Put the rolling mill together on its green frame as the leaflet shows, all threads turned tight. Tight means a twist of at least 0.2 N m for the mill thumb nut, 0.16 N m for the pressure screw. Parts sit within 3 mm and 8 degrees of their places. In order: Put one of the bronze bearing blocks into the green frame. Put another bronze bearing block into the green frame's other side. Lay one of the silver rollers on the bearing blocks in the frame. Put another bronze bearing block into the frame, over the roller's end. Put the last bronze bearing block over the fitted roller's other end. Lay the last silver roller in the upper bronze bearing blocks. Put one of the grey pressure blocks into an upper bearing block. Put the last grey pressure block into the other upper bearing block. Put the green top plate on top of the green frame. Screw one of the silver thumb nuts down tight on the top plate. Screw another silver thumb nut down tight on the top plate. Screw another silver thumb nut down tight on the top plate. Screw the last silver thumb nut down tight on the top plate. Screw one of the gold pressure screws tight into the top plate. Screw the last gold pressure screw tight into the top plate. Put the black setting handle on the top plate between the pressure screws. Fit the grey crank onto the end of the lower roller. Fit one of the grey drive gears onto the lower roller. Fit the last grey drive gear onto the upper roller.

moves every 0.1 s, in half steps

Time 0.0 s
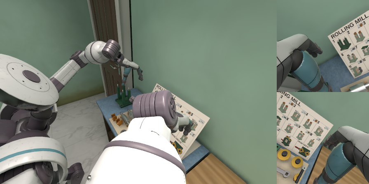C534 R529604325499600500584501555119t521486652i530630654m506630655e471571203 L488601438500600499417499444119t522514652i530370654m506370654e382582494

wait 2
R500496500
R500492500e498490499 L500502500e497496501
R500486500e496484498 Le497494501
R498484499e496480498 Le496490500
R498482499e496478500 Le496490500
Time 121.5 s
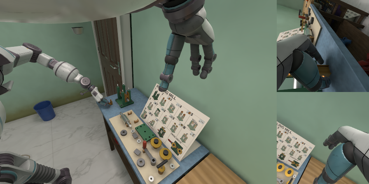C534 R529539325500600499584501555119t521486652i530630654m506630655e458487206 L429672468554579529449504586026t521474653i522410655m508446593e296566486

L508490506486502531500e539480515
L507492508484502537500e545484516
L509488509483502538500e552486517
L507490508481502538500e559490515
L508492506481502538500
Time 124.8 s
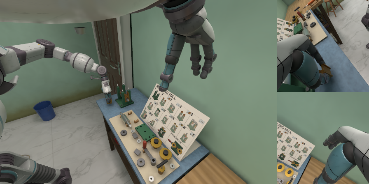C534 R529539325499600500584501555119t521486652i530630654m506630655e458487206 L431662469501600500451500587010t521464653i524422655m509446586e321559493

L500408500e478466499
L500398500m500500496e477468498
L500396500e477468498
L500398500m500499497e481472498
L502398501e479472497
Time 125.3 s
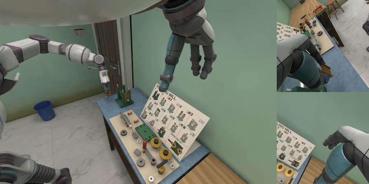C534 R529539325499600500584501555119t521486652i530630654m506630655e459487206 L431638469501600501451500587010t521464653i524422655m509446580e315551492

L499406502e484474497
L500424500m500499499
L500446500499500502500
L500472500
hold
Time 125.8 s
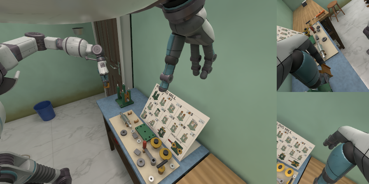C534 R529539325499600500584501555119t521486652i530630654m506630655e458487206 L431621469500600500451500587011t521464653i524422655m509444579e312546492

hold
hold
hold
L517500512501498498500t505474492
L536500527502494496500
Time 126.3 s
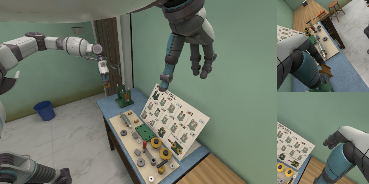C534 R529539325500600500584501555119t521486652i530630654m506630655e458487206 L433621470501600500450500586011t522464653i524422655m509444579e313547492

L559502544501492494500
L575502553501490492500e556498507
L582504561503488493500e560496507
L581504558503486493500e559498505
L565520546503490493500e551508503
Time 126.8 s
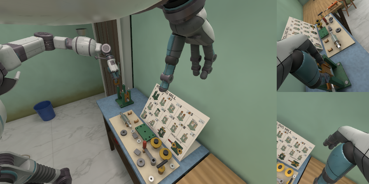C534 R529539325499600499584501555119t521486652i530630654m506630655e459487206 L451622484506600501442502581011t523465653i524422655m509444579e327547494

L546534534503492493500
L523542517
L506544507
L496536500
hold
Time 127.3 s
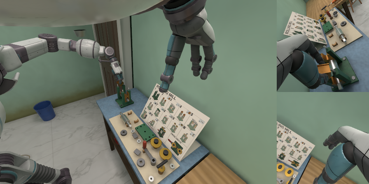C534 R529539325499600499584501555119t521486652i530630654m506630655e459487206 L457629488509600503440503580011t518464652i524422655m509444579e333550494

hold
L491510496t509474492
hold
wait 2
L491510496498500504500
L493510497496500509500
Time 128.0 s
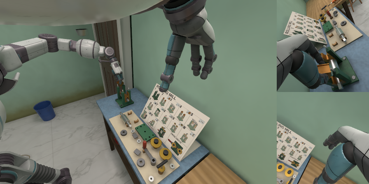C534 R529539325499600500584501555119t521486652i530630654m506630655e459487206 L457629488509600503439503579011t519464652i524422655m509444579e333550494

L496510498490500517500
L501510503483498528500t510474491
L505512504479498532500e573502498
L506512505477498536500e584502494
L506512505478498534500e583508491
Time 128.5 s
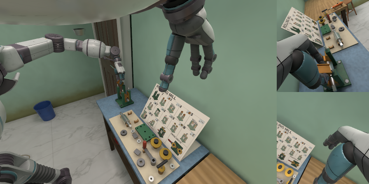C534 R529539325499600499584501555119t521486652i530630654m506630655e459487206 L458629488489599489438502578011t521464652i524422655m509444579e347550493

L498498499507500490500e477498503
hold
hold
hold
hold
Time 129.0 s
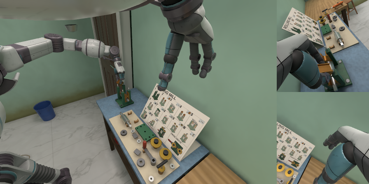C534 R528538325500600500584500555119t521486652i530630654m506630655e458487206 L457628489493599492438502579011t525464653i524422655m509444579e344550494

hold
L499504497499500502500
L498504499498500505500
L498506499494500508500t502474492
L501510498493500510500
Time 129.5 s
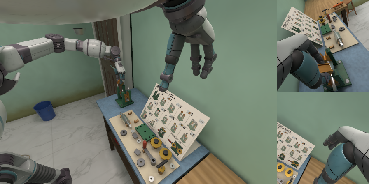C534 R529538325500600500584501555119t521486652i530630654m506630655e458487206 L458629489490599490438502578011t524464653i524422655m509444579e346550493

L500514500492498512500
R502500501 L500498500502500496500
hold
hold
L500500500500500500500
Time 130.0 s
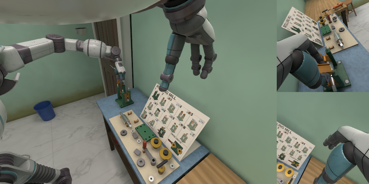C534 R529538325499600500584501555119t521486652i530630654m506630655e459487206 L458629489490599490438502578012t524465653i524422655m509444579e346551493

L500500500
hold
R501502498
hold
L500502500
